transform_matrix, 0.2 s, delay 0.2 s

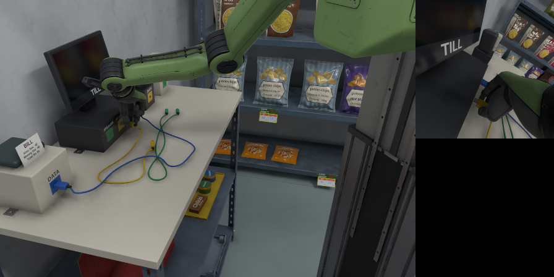R 388 -553 48, 7 -6 -100, -60 -80 0, 12, tips 15 34 124, 24 61 125, 6 61 125, -10 42 56. Base. Camera 496 444 539, -30 -82 -49, -94 34 0
matrix: 0.796 -0.602 0.069 0.388 -0.599 -0.799 -0.055 -0.553 0.088 0.003 -0.996 0.048; gripper: 0.012; thumb: 0.015 0.034 0.124; index: 0.024 0.061 0.125; middle: 0.006 0.061 0.125; ring: -0.010 0.042 0.056
base: 0.000 0.000 0.000

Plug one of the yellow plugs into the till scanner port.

matrix: 0.796 -0.602 0.071 0.394 -0.599 -0.799 -0.053 -0.558 0.089 0.000 -0.996 0.048; gripper: 0.000; thumb: 0.018 0.063 0.111; index: 0.021 0.045 0.119; middle: 0.005 0.046 0.118
